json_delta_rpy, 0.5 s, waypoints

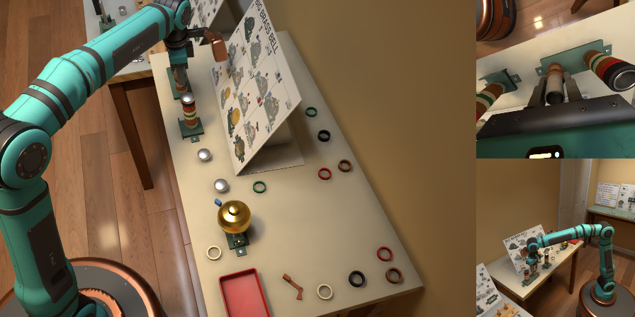R 661 339 69, 0 0 -100, 41 91 0, 33. Camera 266 -535 959, 33 48 -81, 82 -57 0

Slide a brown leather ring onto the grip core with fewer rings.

{"arm": {"position": {"x": -0.7, "y": -0.2, "z": -19.2}, "rotation": {"roll": 0.0, "pitch": -0.1, "yaw": 0.0}, "grip": 0.00}}
